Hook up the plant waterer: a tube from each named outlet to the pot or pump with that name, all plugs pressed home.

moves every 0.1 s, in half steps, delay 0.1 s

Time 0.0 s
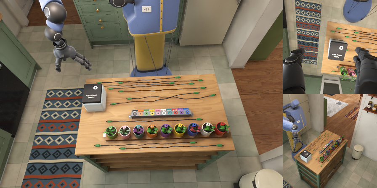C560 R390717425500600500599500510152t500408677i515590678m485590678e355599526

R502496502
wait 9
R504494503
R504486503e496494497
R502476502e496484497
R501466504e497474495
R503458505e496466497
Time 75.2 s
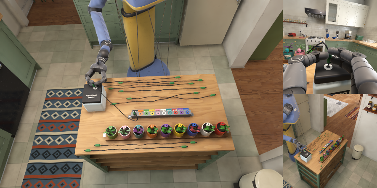C560 R412752417483497401401499517000t500485660i515503660m485512662e394751607

R502508500
R502510500
Rt500520486i500486490
Rt500522484i500484489m500481488
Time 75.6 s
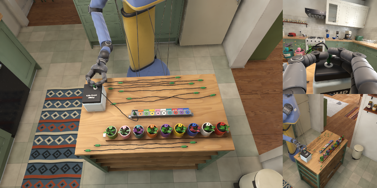C560 R412754417483497401401498517000t500485660i515503660m485512662e394751607

Rt500524482i500482487m500479486
Rt500526481i500481487m500478486
hold
R502502502500500500500
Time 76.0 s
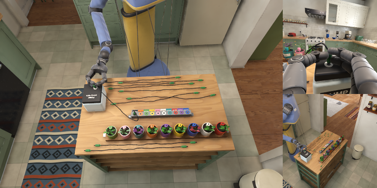C560 R412754417483497401401498517000t500486660i515503660m485512662e394751607

hold
hold
hold
R502516500
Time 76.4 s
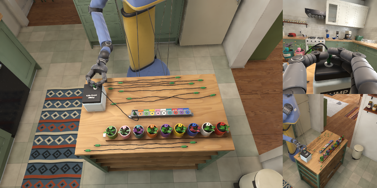C560 R412754417483497401401499517000t500486661i515502660m485512662e394751607

R502526500
R502528500
R500530500
hold
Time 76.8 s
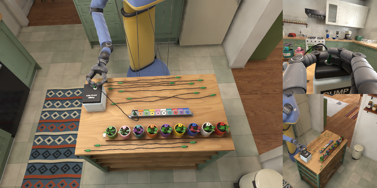C560 R412756417483496401401499517000t500486661i515502660m485512662e395751607

R500520500
R500512498
R500502498
R500500500
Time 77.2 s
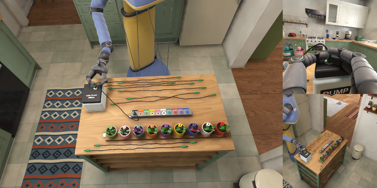C560 R412756417484496401401498516000t500486661i515502660m485512662e395751607

hold
hold
R504496501
hold
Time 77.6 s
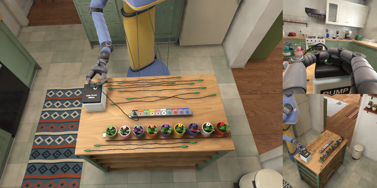C560 R412756417483497401401498517000t500486661i515502660m485512662e395751607

hold
hold
R502498500i500482487m500477485
R502500500t500519486i500489491m500483489
R500502500t500505493i500505497m500497494
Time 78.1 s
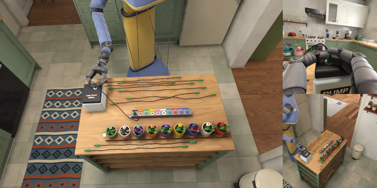C560 R412756417483497401401498517000t500486661i515503660m485512662e395751607

Rt500493499i500516500m500508498
Rt500490500i500518500m500510498
Rt500489501i500517500m500511500
Rt500494499i500509500m500509500
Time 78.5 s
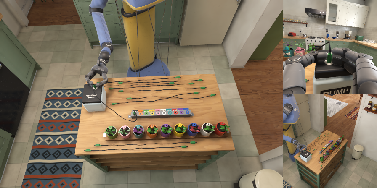C560 R412756417483497401401498517020t500478660i515520660m485519659e395751607

Rt500499499i500502500m500507501
hold
hold
hold
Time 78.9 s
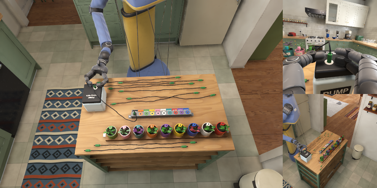C560 R412756417483497401401498517024t500476659i515522660m485524660e395751607

R500500502m500501501
hold
Rm500500501
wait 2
R504488515m500499500
R506472529
R509450538
